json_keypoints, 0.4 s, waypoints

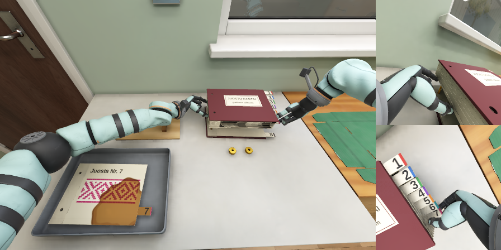R 587 -335 71, -15 87 -46, 9 -46 -89, 6, tips 13 26 105, 13 53 106, 5 37 63. L 673 -94 54, -2 -90 -43, -100 4 -2, 45, tips 11 0 105, 11 -78 106, 5 -37 60. Base. Head -2 31. Camera 249 -5 454, 64 -2 -77, -3 -100 1
{"right": {"points": [604.5, -439.6, 127.0, 585.8, -328.7, 82.9, 588.1, -340.8, 59.5], "thumb": [12.9, 25.6, 104.7], "index": [12.7, 52.7, 105.8], "middle": [5.3, 36.6, 62.5]}, "left": {"points": [675.9, 14.0, 105.6, 640.6, -93.1, 53.4, 705.2, -95.4, 54.5], "thumb": [10.7, -0.3, 104.8], "index": [11.4, -78.2, 105.5], "middle": [5.5, -36.8, 60.1]}, "base": [0.0, 0.0, 0.000], "head": [-0.030, 0.549]}

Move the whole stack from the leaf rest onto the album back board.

{"right": {"points": [604.0, -439.3, 123.2, 585.2, -329.0, 78.1, 587.4, -340.3, 56.3], "thumb": [13.1, 26.2, 103.9], "index": [13.7, 48.7, 103.8], "middle": [5.8, 36.5, 62.1]}, "left": {"points": [675.1, 12.7, 102.3, 639.3, -94.1, 49.6, 704.8, -96.4, 50.5], "thumb": [12.6, 0.4, 104.9], "index": [12.4, -78.9, 105.5], "middle": [5.5, -36.9, 59.9]}, "base": [0.1, 0.0, 0.000]}
